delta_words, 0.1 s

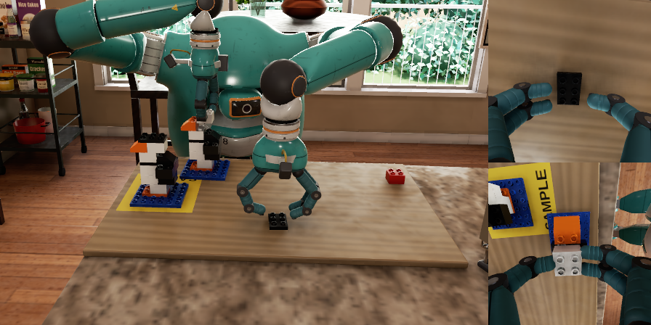R -79 307 997, -2 100 0, 8 1 100, 26, tips 0 -24 129, 12 19 131, -12 19 131. L 61 411 767, 0 100 2, -100 0 0, 40, tips 0 29 129, 12 -28 131, -12 -28 130. Base. Camera 438, 0 38 93, 100 -1 0

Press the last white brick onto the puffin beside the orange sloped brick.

R down 8 tipaway 0 close 15t500508497i500493497m500493497 L right 0 open 1t500500500i500500500m500500500 B500500500
